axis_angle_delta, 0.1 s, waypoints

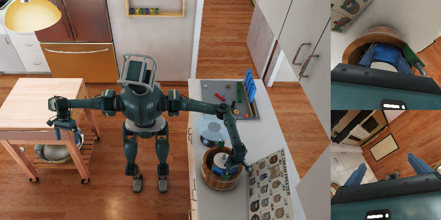R 390 -380 372, 42 0 -91, -32 -94 -15, 110. L 466 547 166, -1 0 -100, 49 -87 0, 54. Base. Camera 1227 164 1507, -68 0 -73, 0 100 0

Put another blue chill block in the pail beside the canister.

right position: -0.1 0.0 0.0
left position: 0.0 0.1 -0.1; rotation: -0.08 -0.66 0.75 0.6; gripper: 4.8
base: 0.0 0.0 0.0
